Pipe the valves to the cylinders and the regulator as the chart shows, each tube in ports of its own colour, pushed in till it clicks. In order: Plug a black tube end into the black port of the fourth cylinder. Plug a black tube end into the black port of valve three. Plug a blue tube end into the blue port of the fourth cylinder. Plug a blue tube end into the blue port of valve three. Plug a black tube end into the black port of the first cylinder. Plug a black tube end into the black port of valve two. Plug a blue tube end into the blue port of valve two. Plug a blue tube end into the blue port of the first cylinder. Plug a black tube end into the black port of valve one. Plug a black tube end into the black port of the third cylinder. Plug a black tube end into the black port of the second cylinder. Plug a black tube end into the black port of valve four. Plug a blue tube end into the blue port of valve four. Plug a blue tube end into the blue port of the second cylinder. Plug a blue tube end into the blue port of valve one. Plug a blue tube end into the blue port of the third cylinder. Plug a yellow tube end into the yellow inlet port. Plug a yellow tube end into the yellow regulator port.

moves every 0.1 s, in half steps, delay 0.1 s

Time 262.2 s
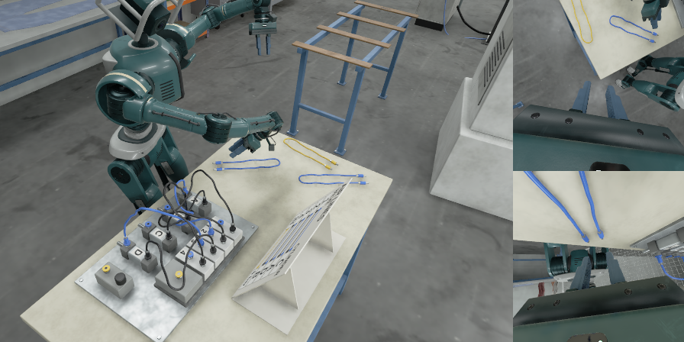C541 R489741546424565490514501401028e481678504 L519674645513592463405501468029e455659699

R496520499 L499500502
R497506500
hold
hold
hold
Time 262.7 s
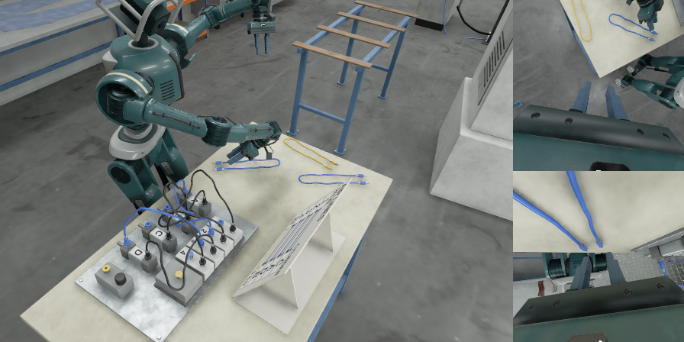C541 R488745546424564489514500401028e481679504 L519674645513592463405500468029e455659699

L500500500500498500500
hold
hold
hold
R488504496500496500500
R475512493498494499500
